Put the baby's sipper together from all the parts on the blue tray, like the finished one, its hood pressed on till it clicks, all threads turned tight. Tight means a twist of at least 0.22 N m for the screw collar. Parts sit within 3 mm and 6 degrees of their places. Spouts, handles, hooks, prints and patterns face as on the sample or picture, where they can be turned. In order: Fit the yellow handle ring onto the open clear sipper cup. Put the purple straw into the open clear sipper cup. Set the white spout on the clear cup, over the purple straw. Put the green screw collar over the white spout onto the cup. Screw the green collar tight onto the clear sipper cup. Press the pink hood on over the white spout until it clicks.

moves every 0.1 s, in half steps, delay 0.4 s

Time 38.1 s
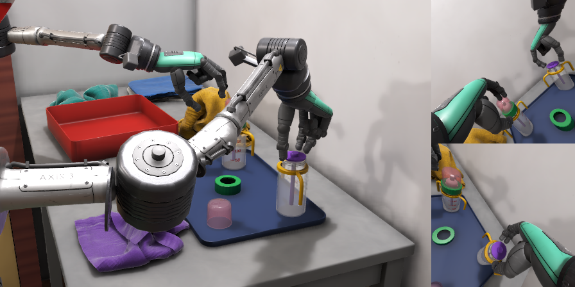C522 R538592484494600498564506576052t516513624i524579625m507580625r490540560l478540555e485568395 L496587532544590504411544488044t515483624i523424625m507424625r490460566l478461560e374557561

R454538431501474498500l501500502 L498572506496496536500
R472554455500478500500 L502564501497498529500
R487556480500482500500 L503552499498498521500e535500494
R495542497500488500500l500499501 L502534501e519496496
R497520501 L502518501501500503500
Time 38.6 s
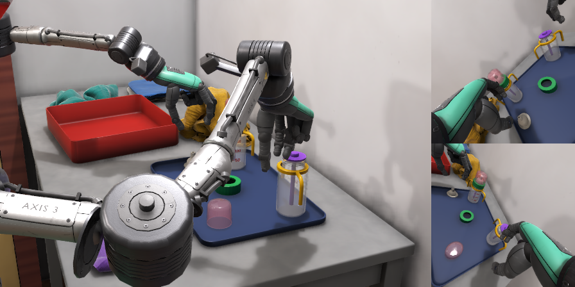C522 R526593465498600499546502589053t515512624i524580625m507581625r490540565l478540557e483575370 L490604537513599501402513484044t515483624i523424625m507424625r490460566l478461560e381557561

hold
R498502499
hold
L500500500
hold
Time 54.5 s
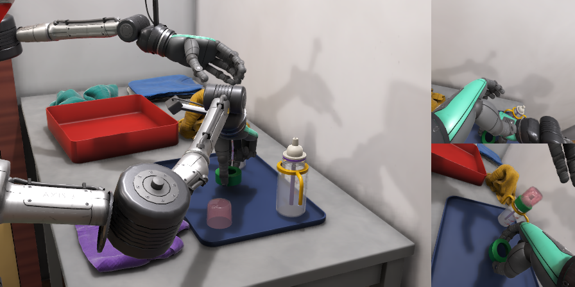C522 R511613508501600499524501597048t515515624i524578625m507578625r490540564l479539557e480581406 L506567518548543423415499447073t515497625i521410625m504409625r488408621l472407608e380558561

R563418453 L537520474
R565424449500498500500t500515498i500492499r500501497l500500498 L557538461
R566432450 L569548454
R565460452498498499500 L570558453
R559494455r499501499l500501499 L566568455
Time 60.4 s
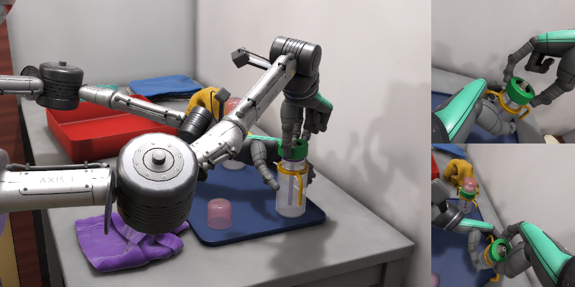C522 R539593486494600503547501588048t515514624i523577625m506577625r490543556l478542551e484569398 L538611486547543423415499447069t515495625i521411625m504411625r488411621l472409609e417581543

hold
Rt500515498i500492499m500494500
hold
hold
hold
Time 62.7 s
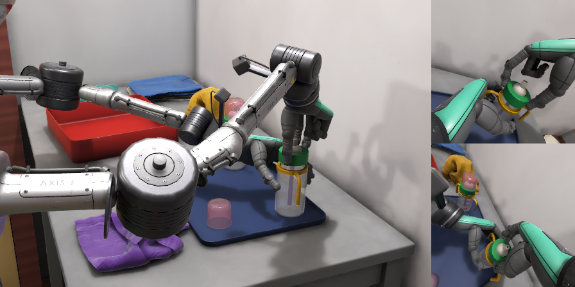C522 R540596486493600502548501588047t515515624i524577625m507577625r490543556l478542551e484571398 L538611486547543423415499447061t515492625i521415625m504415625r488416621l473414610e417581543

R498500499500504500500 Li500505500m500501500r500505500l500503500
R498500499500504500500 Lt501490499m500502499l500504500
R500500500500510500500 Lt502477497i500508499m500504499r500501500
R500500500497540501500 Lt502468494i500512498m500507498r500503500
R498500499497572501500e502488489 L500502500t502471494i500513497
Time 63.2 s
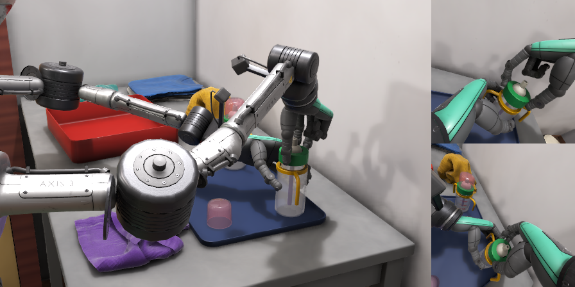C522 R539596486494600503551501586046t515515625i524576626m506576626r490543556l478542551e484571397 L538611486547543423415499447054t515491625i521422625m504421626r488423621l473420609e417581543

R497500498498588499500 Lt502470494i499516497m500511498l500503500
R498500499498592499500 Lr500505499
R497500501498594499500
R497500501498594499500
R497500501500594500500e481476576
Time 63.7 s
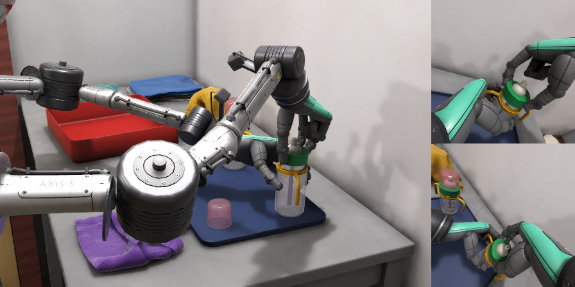C522 R540596486495600503578501562046t515515624i524577626m506577626r490543556l478542551e485569396 L538611486547543423415499447050t515487624i521423625m504421625r488424622l473424609e417581543

R497500501499592502500
R497502501497586501500
R496504502497580501500e449466603
R496502502497560501500
R497500501500530500500
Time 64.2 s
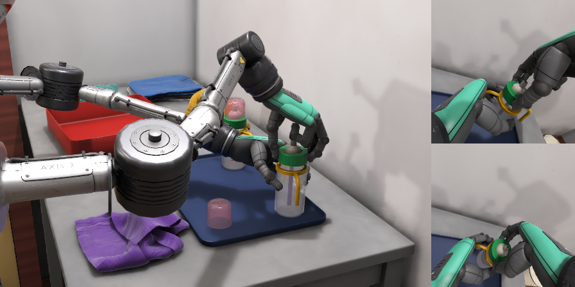C522 R539596486501600505599500483046t515515624i524577626m506577626r490543556l478542551e481564412 L538611486547543423415499447050t515488624i521424625m504422625r487424621l473426610e417581542

R498502499500508500500
hold
hold
Rt501530493i497483496m501486496
hold
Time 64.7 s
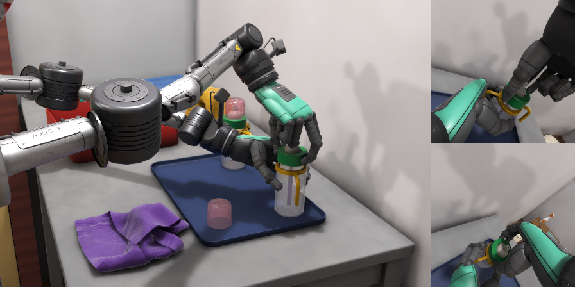C522 R539596486504600503578499438046t515515624i524577626m506577626r490543556l478542551e472560428 L538611486547543423415499447050t515488624i521424625m504422625r487424621l473426610e417581542

hold
Rt500516498i499491499m500493499
Rt500501500i501500500m499500500e502490501
R499500502499498502500t500499500i501501500m499501500 Lt501469493m500509498
R500502500500496500500t500499500i500501500m500501500
R499502502500494500500t500498500i499502500m500502500
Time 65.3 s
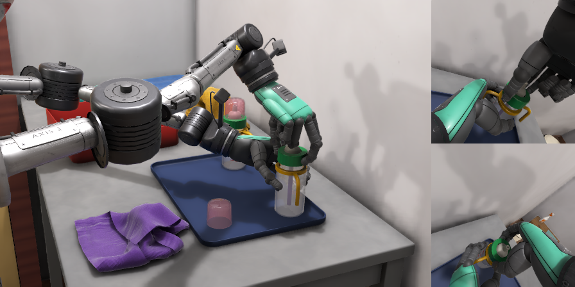C522 R539596485504600503578499438047t515515625i523577626m507577626r490543556l478542551e472560428 L538611486547543423415500447050t515488624i521424625m504422625r487424621l473426610e417581542

R502502501500488500500t500497500i499502500m500502500
R502500501500458500500t500494500i500507500m500507500r500500503l501498502e537500441
R502500501497426501500t499496500r500499504l500499503
R501498496496408499500i500503500m500504500r500498507l501498506
R499498497496402499500l500499504
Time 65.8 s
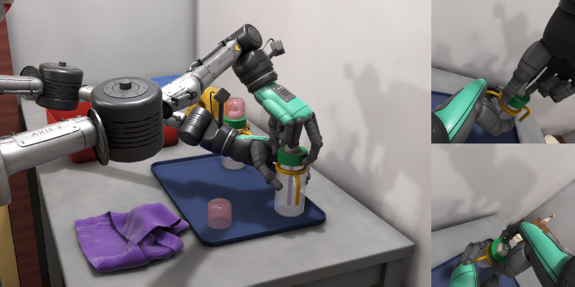C522 R539596486504600502581498442054t516512625i524581626m506580626r490543556l478542551e473559426 L538611486547543423415499447050t515487624i521424625m504422625r487424621l473426610e417581542

R500498500497400498500t500501500m500499500r500500503
R502498501498398499500r500500502l500500502
R502498501497398501500r500500502
R503496499497398501500
R503498499497398501500r500500502l501500501
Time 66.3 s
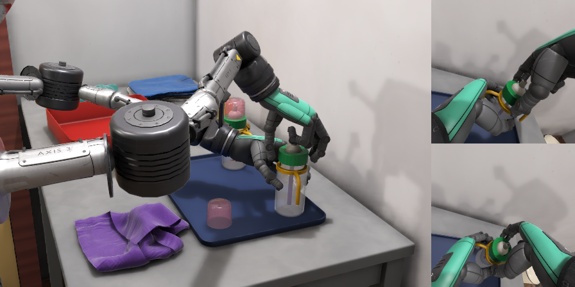C522 R539596486502600500599498516063t515508625i524585626m506586626r490541563l478539557e484561402 L539611486547543423415499447050t515487624i521423625m504422625r487424621l473426609e417581542

R503498499499398502500
R502498501501404503500
R502500501499410502500e486486560 Lt499470494
R499500502500430500500
R499498502501462498500
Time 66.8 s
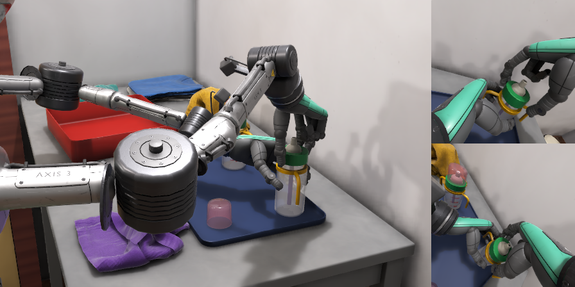C522 R539596486501600498547501588061t515509625i524585626m506585626r490541566l479539559e485566395 L539611486547543423415499447050t515487624i521423625m504422625r487424621l473426610e417581543

hold
hold
hold
hold
hold
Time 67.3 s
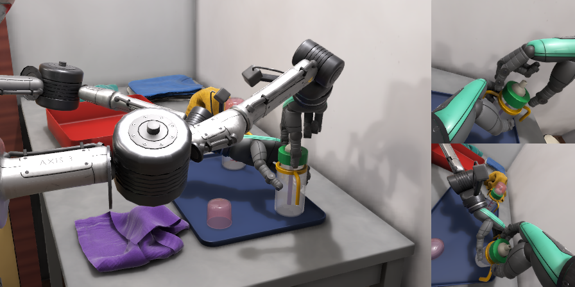C522 R539596486500600499500501600061t515509625i524585626m506585626r490541566l479539559e482564407 L538611486547543423415499447050t515487624i521424625m504422625r487424621l473426610e417581542

hold
hold
R503500499
hold
R500500500
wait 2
R499500502502502501500t500504500i500496500m500494500
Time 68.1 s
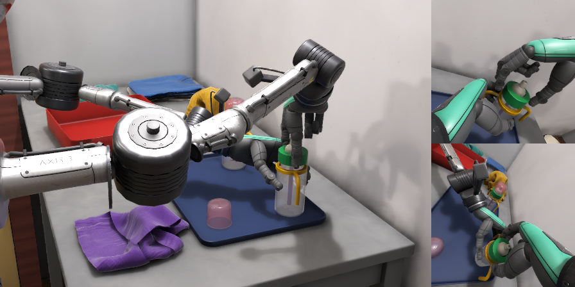C522 R539596486501600499500501600061t515509625i524585626m506585626r490541566l479539559e482564407 L538611486547543423415499447050t515487624i521424625m504422625r487424621l473426610e417581542

R499500504
R501500503500504500500t500504500i500496500m500494500
R499498502500504500500t500504500i500495500m500494500
R500500500500504500500i500495500m500494500
R500500500500510500500t500499500i500495500m500499499
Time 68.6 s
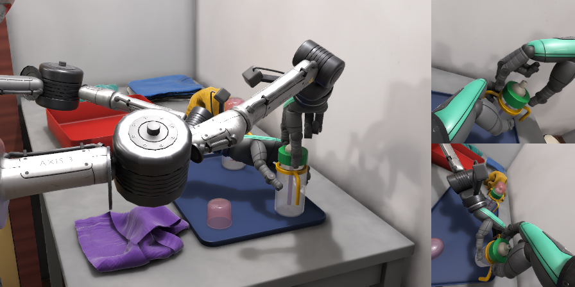C522 R539596486500600499501501600055t515511625i524582626m506580626r490541566l479539559e482564406 L538611486547543423415499447050t515487624i521424625m504422625r487424621l473426610e417581542

R501500498500542500500i500494500
R501500498500578500500i500494500e514500432
R501500498500596500500t501507499i500497499m500495499r500500499
R498500499500602500500t501515498i499494498m500491498r500500497l500500498
R500502500500606500500t502522497i498490498m500488497 L499502502
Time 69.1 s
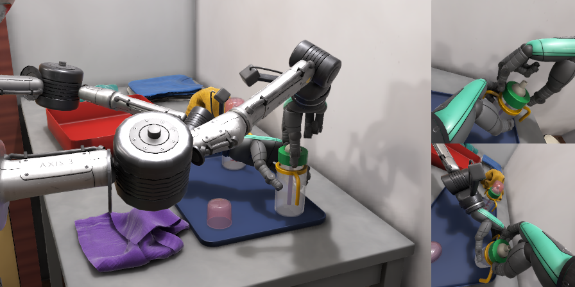C522 R539596487500600499515501599051t514511625i524576626m506577626r490541566l479539559e484565402 L538611486547543423415499447050t515487624i521424625m504422625r487424621l473426610e417581542

R500500500502610501500r500500497l501500497
R500500500499614502500t502519497r500500497e487472559
R502500501499616502500t501519497i499489498l501500498
R501500503498608499500r500500497l500500498
R499500502498594499500
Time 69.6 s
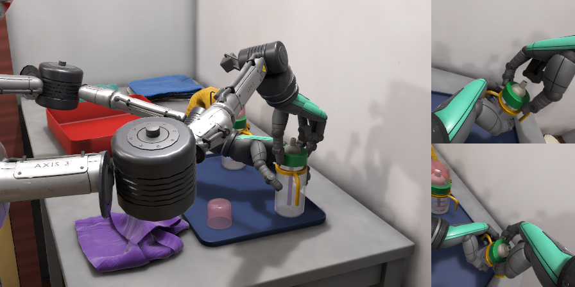C522 R539596486500600499588500548047t515514624i524575625m506577625r490541563l479539557e484561397 L538611486547543423415499447050t514488624i521424625m504422625r487424621l473426610e417581542

R500500500499584502500r499500497l500500498
R498500499499560502500
R496500499499530502500i499491498r500501498l500501498
hold
hold
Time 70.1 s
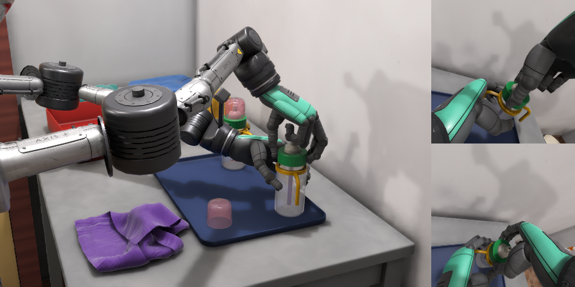C522 R540596486500600499592500461047t514514624i524574625m506576625r490540559l479540554e476558421 L538611486547543423415499447050t514487624i521424625m504422625r487424621l473426610e417581542

Ri498490498r499501499l500501499
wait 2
Rt502519497i499491498r500501499
Rt501509499i499496499m500495499
R499500502500498500500t499500500i500501500m500500501r500499500 Lt502469494r501504499
Rt500499500m500501500r500499501
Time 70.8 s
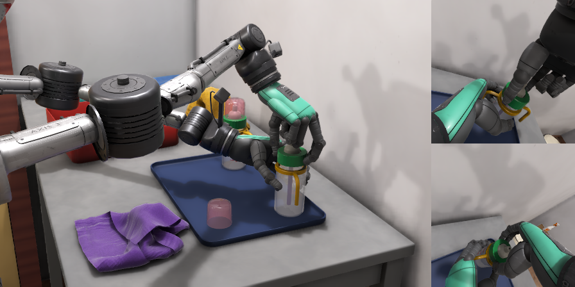C522 R539596486500600499586500449047t515514624i524575625m506576625r490542556l478541551e472557427 L538611486547543423415499447050t514488624i521424625m504422625r487424621l473426610e417581543

R500500500500498500500t500498500i500501500m500501500
R500500500500496500500t500498500i500501500m500502499
R500500500502486501500t500497500i500503500m500503500
R500500500502458501500t500496500i500508500m500507500r500500503l500499501e536496438
R500498500500428500500t500498500m500505500r500499503l501498505
R499498497500408500500i499504500l501498505
R498500499502396501500r500499506l500499503
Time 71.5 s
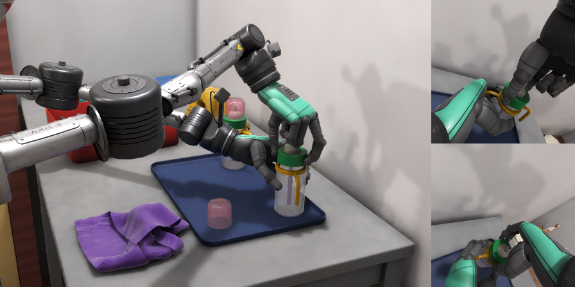C522 R539596486500600498588499452053t515511624i524578625m506579625r490541557l478541551e474558425 L538611487547543423415499447050t515487624i521424625m504422625r488424621l473426610e417581543

R498500499502388501500l500500502e526516407
R500500500502386501500l500500502
R500498500503388499500r500500502
R500498500503390499500l501500502
R503498499503396499500
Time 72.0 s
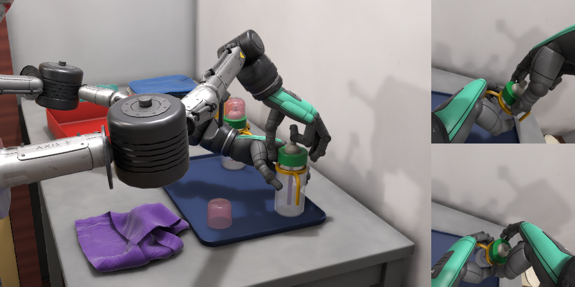C522 R539596486500600498597501523062t515508624i524585625m506585625r490540563l478539556e484560400 L538611487547543423415499447050t515487624i521424625m504422625r488424621l473426610e417581542

R502498501503404499500
R502500501502412501500l500500501
R499500502502436501500
hold
hold
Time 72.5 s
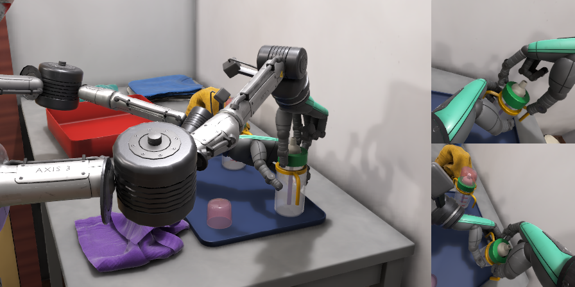C522 R539597486500600498536502593062t515508624i523585625m506585625r490540566l479539559e484565399 L538611486547543423415499447050t515487624i521424625m504422625r488424621l473426610e417581542

R502500497499500497500
hold
R500500500500500500500
hold
hold
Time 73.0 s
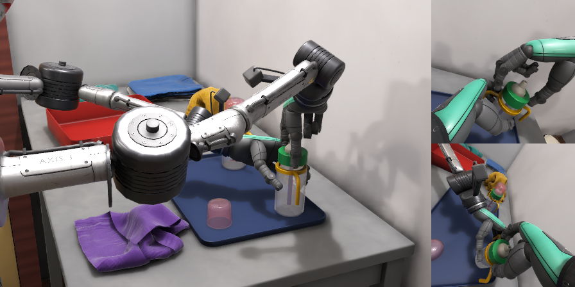C522 R539597487499600499500501600062t515508624i523585625m506585625r490540566l479539560e482564407 L538611486547543423415499447050t515487624i521424625m504422625r488424621l473426610e417581542

Rt500501500i500499500m500499500
R499500502498502499500t500505500i500495500m500495500
R499500502498504499500
R500500500500504500500t500505500i500495500m500495500
R500500500500504500500t500499500i500495500m500495500
R500498500500510500500i500495500m500495500
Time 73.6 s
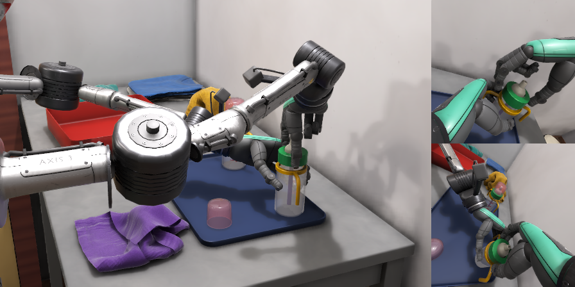C522 R539597487500600499500501600060t515509624i523584625m506584625r490540566l479539560e482564407 L538611486547543423415499447050t515487624i521424625m504422625r488424621l473426610e417581542

R500498500500544500500i500495500m500495500e512504450
R501500498500578500500i500499500m500500499
R499500497500598500500t501508500i500498500m500497499l500500499
R498500499500604500500t502516499i499494499m500493498r500500497l500500497
R500502500500606500500t502522497i499490498m499489497l501500497e498472499
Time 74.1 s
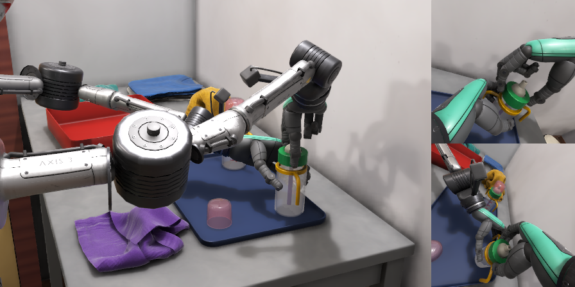C522 R539597487500600499505501600051t514511624i523577625m506577626r490540566l479539560e483564405 L538611486547543423415499447050t515487624i521424625m504422625r488424621l473426610e417581542

R502500501500608500500t502519497r500500497
R502500501500610500500t502520497i499488498m499487497r500500497l501501498
R500500500500612500500l501501498
R499500502500608500500r500500497l500500498e469482597
R499500502500600500500r500500497l500500498
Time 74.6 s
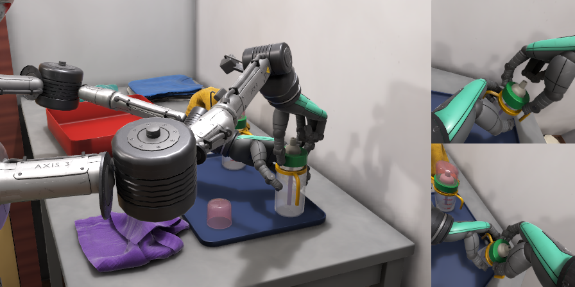C522 R539597486500600498583501556048t514514624i524576625m506577625r490540563l479539557e484560397 L538611486547543423415499447050t515487624i521424625m504422625r488424621l473426610e417581542

R499500502498580499500
R497500501497546501500m500489497r500501498l500501498
hold
hold
Rr500501499l500501499
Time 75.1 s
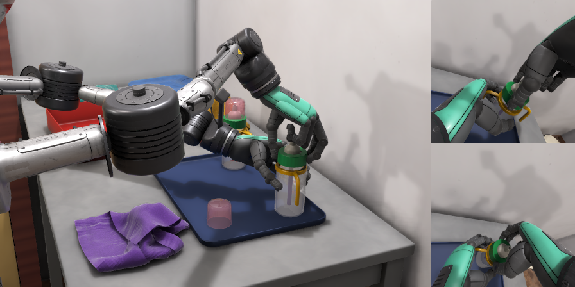C522 R540596486500600499594499467047t514513625i524575625m506576625r490540559l479540554e476557420 L538611486547543423415499447050t515487624i521424625m504422625r488424621l473426610e417581543

hold
hold
Rr499501499
hold
Rt501513499i499493499m500493499
